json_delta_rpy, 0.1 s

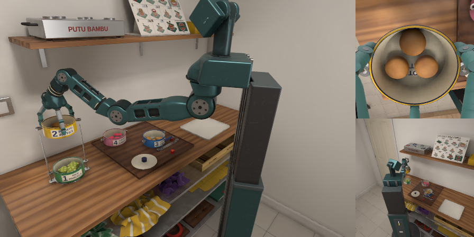R 727 -31 291, 8 -10 -99, -95 -30 -4, 134, tips 0 -75 154, 65 37 153, -66 38 153. Base. Camera 51 786 760, 14 -90 -42, -99 -17 4

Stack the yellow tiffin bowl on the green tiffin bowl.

{"arm": {"position": {"x": -0.5, "y": 1.0, "z": -0.1}, "rotation": {"roll": -0.1, "pitch": -0.1, "yaw": 0.4}, "grip": 0.81}}
